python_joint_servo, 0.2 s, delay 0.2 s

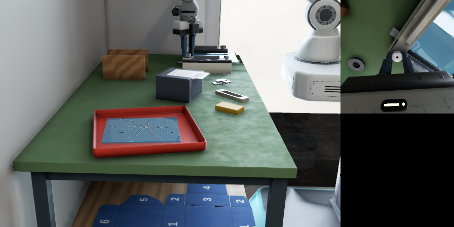R joints 6 27 116 1 37 -139, 526 -49 75, 0 1 -100, -73 -68 0, 23. Torso joints 484. Base. Camera 435 1506 402, 9 -93 -34, -99 -10 0
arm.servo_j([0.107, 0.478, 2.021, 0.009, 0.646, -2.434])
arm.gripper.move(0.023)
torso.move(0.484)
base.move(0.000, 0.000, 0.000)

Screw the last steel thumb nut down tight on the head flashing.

arm.servo_j([0.110, 0.479, 2.020, 0.009, 0.649, -1.458])
arm.gripper.move(0.017)
